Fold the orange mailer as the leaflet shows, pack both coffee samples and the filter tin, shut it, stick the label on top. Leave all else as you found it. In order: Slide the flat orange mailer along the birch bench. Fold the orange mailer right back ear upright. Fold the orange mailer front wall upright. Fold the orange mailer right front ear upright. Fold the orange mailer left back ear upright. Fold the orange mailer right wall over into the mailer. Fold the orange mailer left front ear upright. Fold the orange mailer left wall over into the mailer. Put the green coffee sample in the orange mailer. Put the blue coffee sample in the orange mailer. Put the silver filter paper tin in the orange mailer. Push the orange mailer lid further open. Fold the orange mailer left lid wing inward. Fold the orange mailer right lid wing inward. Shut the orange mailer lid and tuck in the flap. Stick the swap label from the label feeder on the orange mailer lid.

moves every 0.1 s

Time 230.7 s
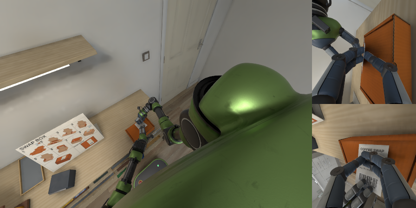C555 R462716353459585466566553553000t500494644i512503646m488503646e527652304 L474713339492534594526591469000t500507645i512494647m488493646e451656212

R500518499 L501502497
R500515499
R501513498
R500512499
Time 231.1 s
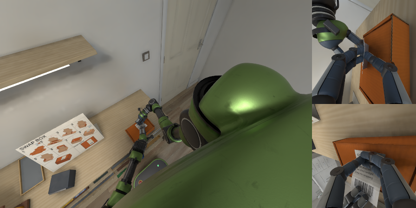C555 R462721353458584467566554553000t500493645i512500645m488500645e526651306 L474714339492535594526591469000t500507646i512494647m488494645e451656212

R500510498
hold
Rt500502499
Ri500504502 Lt500491496i500510495m500506498
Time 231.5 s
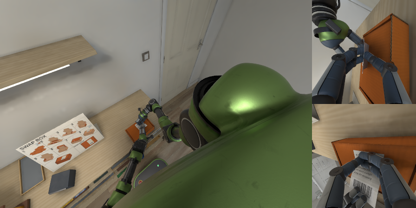C555 R462722354458584467566554553000t500492645i512498643m488498644e525651308 L474714339492535593526591469000t500507646i512494647m488494645e450656213

Rm500504502
Ri500505502 Lt500493497i500508496m500504498
Lt500498499i500503499m500501499
Rt500502499 Lt500501500i500499500m500499500
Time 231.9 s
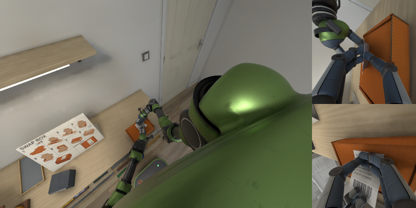C555 R462722354458585467566553553000t500492645i512498643m488498644e525651307 L474714339492534593526591469000t500508646i512493647m488494645e450656213

Rm500505502 Lt500502500i500498500m500498500
Lt500503500i500497500m500496500
Lt500505500i500496500m500495500
Ri500506503 Lt500508500i500493500m500494501
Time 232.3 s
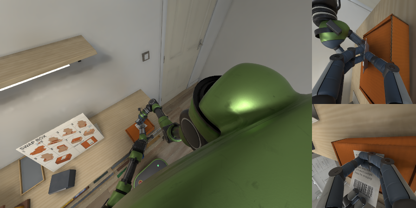C555 R462722354458585467566553553000t500492644i512498643m488498643e525651308 L474713339492534594526591469004t500511646i512490647m488490645e450656213

Rt500501500 Lt500508500m500496501
Lt500507500i500497499m500497501
hold
Rm500505502 Lt500502500
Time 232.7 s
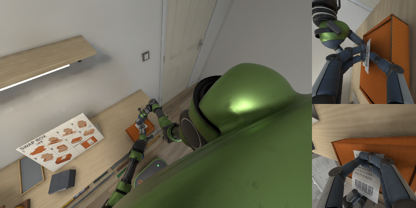C555 R462722354458585467566553553000t500491644i512498643m488499643e525651307 L474713339492534594526591469015t500518645i512486647m488487646e450656213

L501499499
L502498498t500499500
Rm500505502 L502498497
Ri500507502 L503498497t500498500
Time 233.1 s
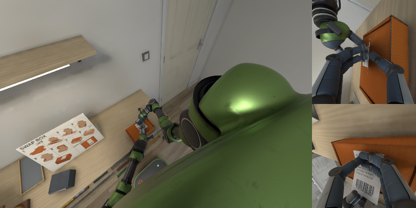C555 R462722354458585467566553553000t500491644i512498643m488499643e525651307 L475713339492535593526591469016t500519646i512486646m488486646e450656212

Rt500501499 L503498496t500497499
Ri500507503 L504498495t500496499
Rt500500499m500506503 L505498493t500495499
L506498490t500494498
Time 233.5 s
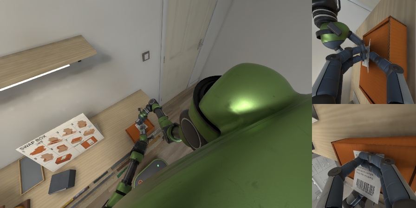C555 R462722354459585467566553553000t500491644i512498643m488499643e526651307 L476713337491534593525591469017t500520647i512486646m488486646e450656211

L507497486t500493498
Ri500508503 L508496481t500492497
R499506498t500501500 L505495475t500492497
L499493471t500493498
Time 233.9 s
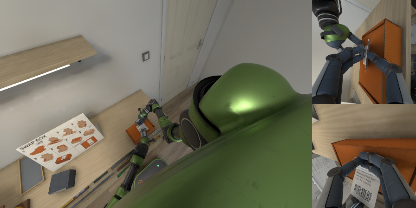C555 R462722354458585467566553553000t500490644i512498643m488498643e525651307 L478712331492534594525591469011t500515645i512486646m488486646e449656207

Rm500507503 L490491468
L482489466
L476489467t500499499
Rt500500501 L474488470t500501500
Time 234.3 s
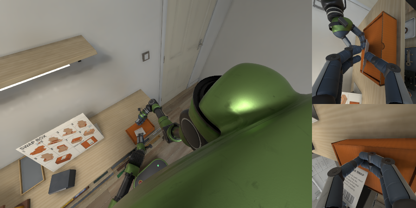C555 R462722354458585467566553553000t500491644i512498642m488498643e525651308 L471708320492535593526591468007t500510644i512486646m488486646e445654195

Rt500500501 L477490476t500502500
L481493483t500503501
Rt500500499 L489497490t500504501
Rt500500499 L495499496
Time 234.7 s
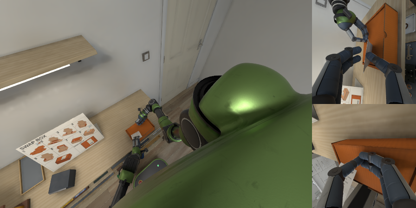C555 R462722354458585467566553553000t500490644i512498642m488498643e525651308 L465706314492534594526591468011t500514645i512486646m488486646e444652186

Lt500503501
hold
Rm500507503
hold
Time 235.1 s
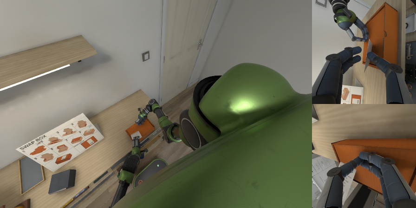C555 R462722354458585467566553553000t500490643i512498642m488498643e525651307 L465706314492534594526591469013t500516645i512486646m488486646e443652186

hold
L500500501
L500501502
hold
hold
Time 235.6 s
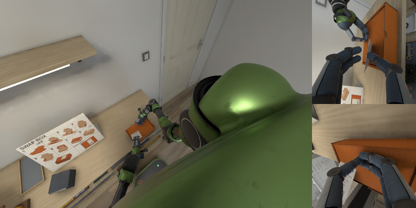C555 R462722354458585467566553553000t500490643i512498642m488498643e525651307 L465706314492534594526591469013t500516645i512486646m488486646e444652186

hold
R500499498
R500491498 L500500501
R501478496i500508503 L503501506500499500500
R503467495500501500500i500505502m500503501 L506502512500498500500
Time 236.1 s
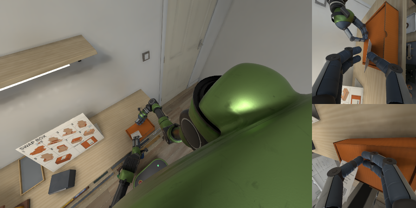C555 R462719353459585467566553553000t500490643i512504645m488504646e526652305 L465706315492535593526591469013t500516645i512486646m488486646e444652186

R505464493t500510496i500494497m500493497 L509504515500497500500
R504469493t500495502i500502501m500501501 L510504516500497500500t500499500
R503480495t500496503i500502502 L509505517500497500500
Rt500496503i500503502 L508505518500497500500
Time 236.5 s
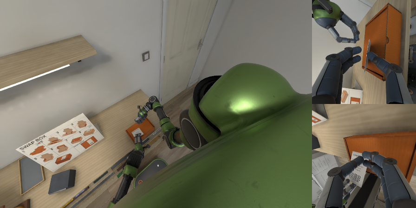C555 R463708351459585468567553553000t500489644i512505646m488504646e528653300 L468708321488534593527591470012t500515645i512486646m488486646e445654194

Rt500500501i500500501 L508505518500497500500
Rt500503500 L508504516500497500500
Rt500504500m500499500 L506503511
Ri500499500
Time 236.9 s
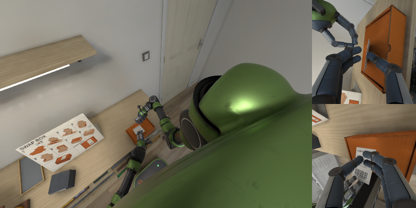C555 R463708351459585467567553552000t500491645i512506647m488505647e529653299 L471710326485534593528591471012t500515645i512486646m488486646e447655200

Rt500502499i500498499m500498499 L501500500
Rt500511494i500489495m500490495
Rt500521488i500482491m500482491
Rt500521488i500482491m500482491 Lt500501500
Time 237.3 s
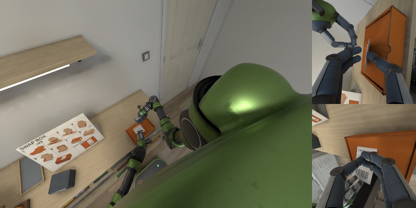C555 R463708351458585467567553552000t500496643i512501645m488501645e529653299 L471710327485534593528591471012t500515645i512486646m488486646e447655201

Rt500513493i500489495m500489495
R500499500t500505497i500495498m500495498
R500499500t500499500i500500499m500500499 L500499498
Rt500497501i500502501m500502501
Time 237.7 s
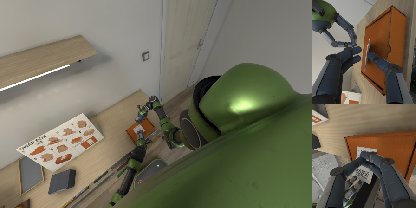C555 R463708351458585467567553552000t500495643i512501645m488501645e528653299 L471710327485534593528591471013t500516645i512486646m488486646e447655201

hold
hold
R500503499 L504501505500499500500
R500507499 L507503512500497500500t500499500
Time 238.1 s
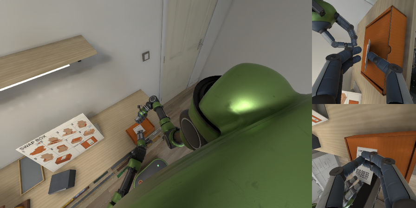C555 R463708351458585467567553552000t500494644i512503646m488503646e528653300 L472710328484534593528591471013t500516646i512486646m488486646e447655201

R500509499 L509505518500496500500
R501510500 L509505519500496500500
R501510499 L509505519500496500500
R501509499 L509505517500497500500
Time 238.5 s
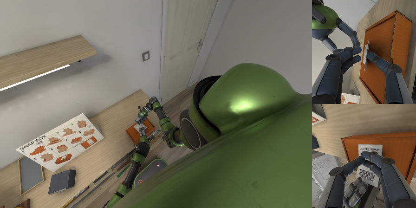C555 R463712351458585467567553552000t500494644i512503646m488503646e528653300 L475712335479535592530591472012t500515645i512486646m488486646e450656209

L507503511500498500500
R500502499i500499499m500499499
hold
Rt500500501i500499500
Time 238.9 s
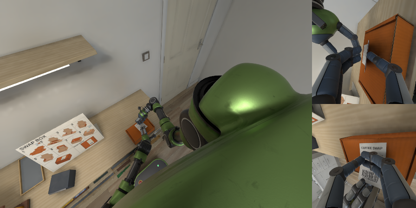C555 R463713351458585467567553552000t500493644i512502645m488502646e528653301 L476713337478534591530591473012t500515645i512486646m488486646e451656213

Rt500501500
hold
R500502499t500501500m500499500 L499500499500502500500t500501500
R500505499 L499499499500504500500
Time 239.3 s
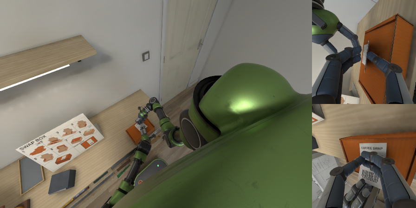C555 R463714351458585467567553552000t500494644i512502646m488502646e528653301 L476713337479535592530591472012t500515645i512486646m488486646e451656213

R500509499 L499499499
R500511499 L499499500
R500511499
R500511499 L499500500
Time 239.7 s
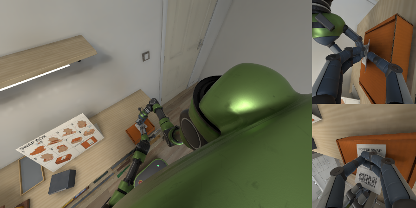C555 R463718352458585467567553552000t500494644i512502646m488502646e527653302 L476713337482535592529591471013t500516646i512486646m488486646e451656213

R500512499 L499500500
R500512498
R500513498 Lt500499500
R500514498
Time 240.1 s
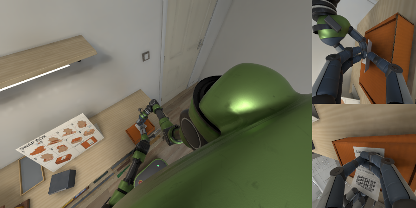C555 R463721352458585467566553552000t500493645i512500645m488499644e527652304 L475713338481535592529591471013t500517646i512486646m488486646e451656213

hold
Rm500504502
R499509496t500503499
R499509496i500505502 Lt500497499
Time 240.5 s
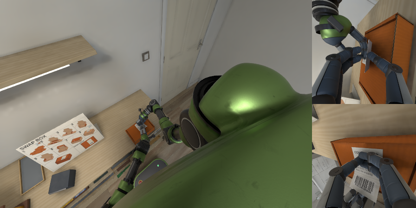C555 R463722353458585468566553553000t500491645i512497643m488497643e526652305 L475713338481535592529591472014t500517646i512486646m488486646e451656214

Rt500503499
Rm500506503 L500499499500500499500t500502499i500496500m500495500
Rt500507497i500503501m500503501 L499500499498499494500t500511500i500489500m500488500
Rt500517491i500495497m500495497 L498501499496498489500i500489500
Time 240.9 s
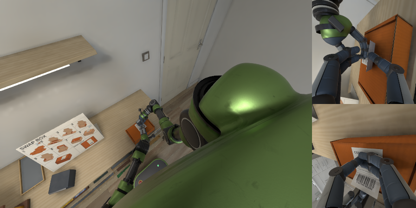C555 R463722353458585468567553553000t500491645i512496643m488497643e526652305 L475713338482536591533590471024t500521645i512480646m488480647e451656214

Rt500522488i500491495m500491495 L498501499494498485500t500508500
Rt500517491i500494497m500494497 L497500499494498484500
Rt500513495i500497500m500496499 L497500500494498484500
Rt500509497i500500501m500499501 L496501500495498484500
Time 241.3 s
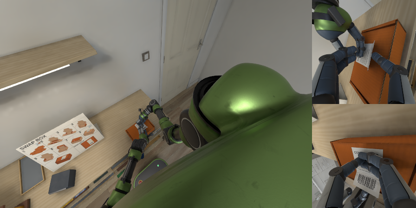C555 R463722353458585468567553553000t500493644i512496643m488496643e526652305 L474713338488546588550579465035t500526645i512475646m488475647e450656213

Rt500505499i500503502m500503502 L496501500495499484500
Ri500504502 L496501500495500484500
L496502500495500484500
L496502500495500484500
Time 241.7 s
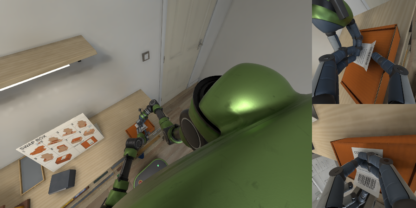C555 R463722353458585468566553553000t500492645i512496643m488496643e526652305 L473714338497553585565565461035t500526645i512474646m488474647e450656214

L497504499496500484500
L498505498496501484500
L498506498496501484500
L498505498496502485500
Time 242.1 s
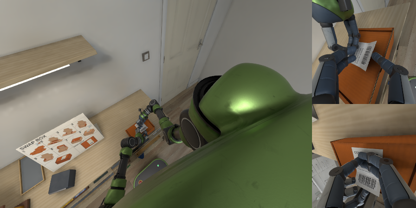C555 R463722353458585468566553553000t500492645i512496643m488496643e526652305 L473716337509557582576549457035t500526645i512474646m488474647e450656215

L498503499498501489500
hold
hold
hold
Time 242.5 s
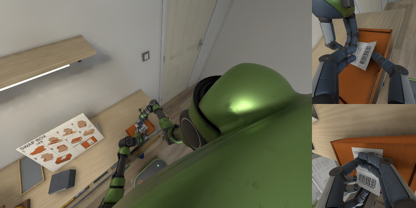C555 R463722353458585468566553553000t500492645i512496643m488496643e526652305 L473717337514557581579543456035t500526645i512474646m488474647e450655216

L501500498
L502500496
L504500495
L505499494
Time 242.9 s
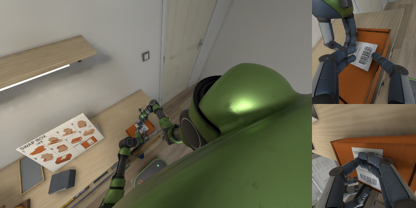C555 R463722353458585468566553553000t500492645i512496643m488496643e526652305 L474717336514557581579543456035t500526645i512474646m488474647e450656215

L506499492
L507499491
L505499493
hold
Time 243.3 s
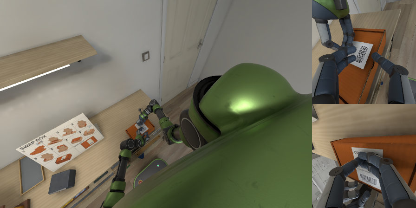C555 R463722353458585468566553553000t500492645i512496643m488496643e526652305 L476716333513557581579543456035t500526645i512474646m488474647e450656213

hold
hold
L499496491t500505500i500496500m500496500
L498492482t500510500i500490500m500490500
L492487471
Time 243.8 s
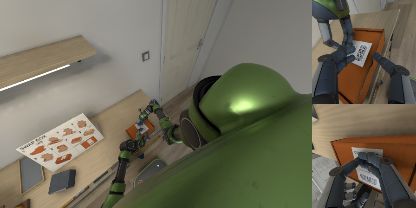C555 R463722353458585468566553553000t500492645i512496643m488496643e526652305 L476715330514558581579543456043t500531645i512471647m488471647e450656209

L485483464t500506500
L477481458
L473481457
L471483460
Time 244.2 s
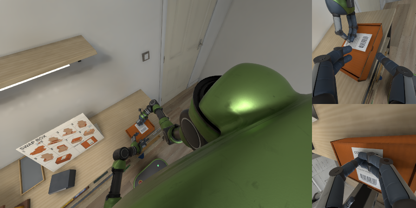C555 R463722353458585468566553553000t500492645i512496643m488497643e526652305 L469709317514557581579543456054t500536645i512465646m488465646e451654195

L473487467
L481492479
hold
hold
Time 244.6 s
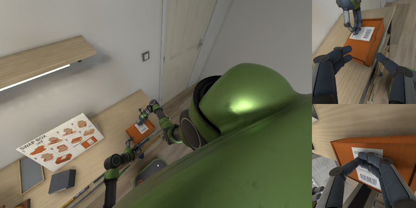C555 R463722353458585468566553553000t500492645i512496643m488497643e526652306 L462705308514557581579543456054t500536645i512465646m488465646e454652187

hold
Rt500506498
hold
L499501500
hold
L499501501
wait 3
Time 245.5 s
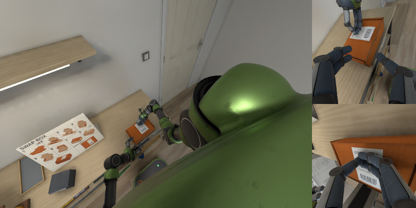C555 R463722353458585468566553553000t500492645i512496643m488497643e526652305 L461705308514557581579543456054t500536645i512465646m488465646e454652187

R503506500
R509503506
R515502510
R519501510
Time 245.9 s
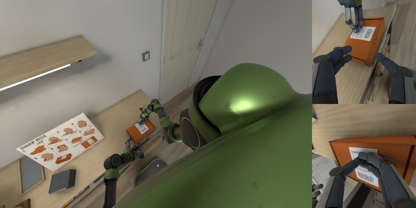C555 R467722355458585468567553553000t500492645i512496643m488497644e527652307 L462705308514557581579543456054t500536645i512465646m488465646e455652187

R520502502
R520503492i500503501
R520503483t500507497i500502501m500501501
R519503478t500508496i500501500m500501500
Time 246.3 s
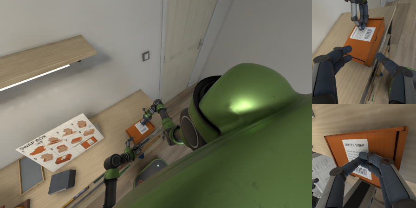C555 R473722352458585468566553553000t500492645i512497643m488498644e529653303 L462705308514557581579543456054t500536645i512465646m488465646e454652186

R518503476t500508496i500500501m500500499
R518504477t500509496i500499500m500499499
R516503478t500509496m500498499
R511503478t500507497i500500501m500499500
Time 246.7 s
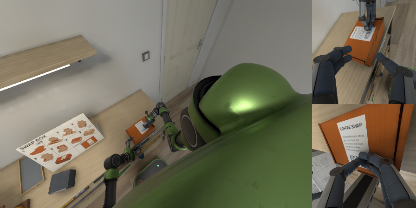C555 R479722346458585468567553553000t500493644i512497643m488498643e532654295 L462705308514557581579543456054t500536645i512465646m488465646e454652186

R502503478t500501499i500505502m500504502
R492503479
R484503479i500505502m500504502
R480503479
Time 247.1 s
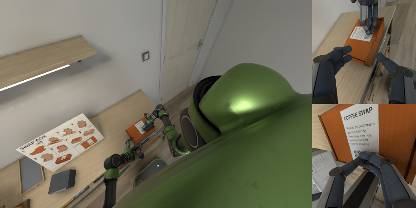C555 R475723339458585468567553553000t500492644i512498643m488499644e533655289 L461705308514557581579543456054t500536645i512465646m488465646e454652187

R479503483t500501500i500505502
R480503490m500504502
R481503500
R481503509
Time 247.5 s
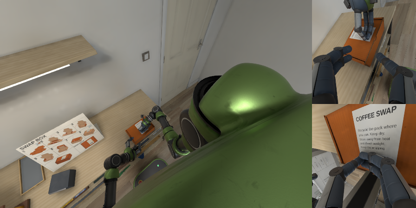C555 R469722337459585468567553553000t500492645i512498643m488499644e533655288 L461705308514557581579543456054t500536645i512465646m488465646e454652187

R481503516t500501499
R481502519i500506503
R482502521m500505502
R482502521t500501500
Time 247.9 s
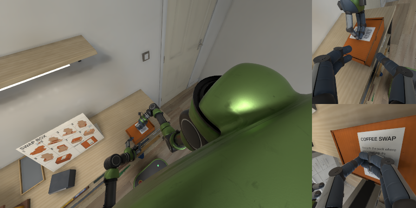C555 R463722344459585467567553553000t500492644i512498643m488499643e529654296 L461705308514557581579543456054t500536645i512465646m488465646e454652187

R487503520
R495503518t500500499
R506503515t500500499i500507503
R514503511
